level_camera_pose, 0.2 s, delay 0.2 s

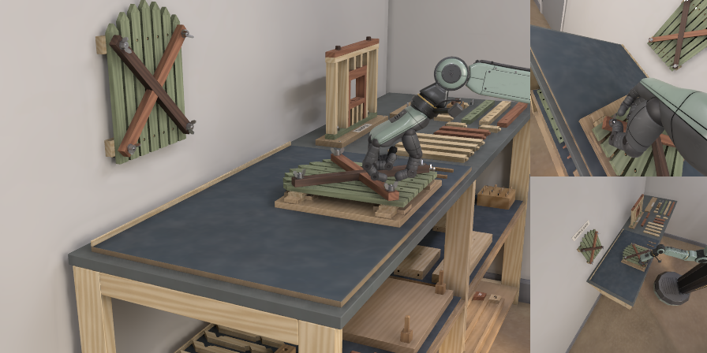R 263 486 1523, 0 100 1, -100 0 0, 5, tips 22 39 129, 24 74 131, 8 53 90, -14 48 80. Base. Camera 580, -1 29 96, 100 2 0
R566621631500600501400500500005t500500500i500500500m500500500r500500500 B500500500

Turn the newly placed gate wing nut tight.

R565621631500600500411501454005t501500500
